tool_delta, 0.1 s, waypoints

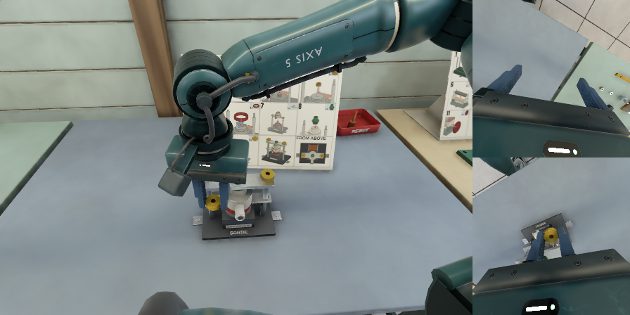R -39 320 247, 0 100 -1, -99 0 11, 26. L -436 251 181, 0 100 0, -96 0 -27, 110. Base. Head -16 42. Camera 1266, 0 67 75, 100 0 0

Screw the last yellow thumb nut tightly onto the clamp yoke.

R460516469500500474474 L500500501 B500500500 E501500
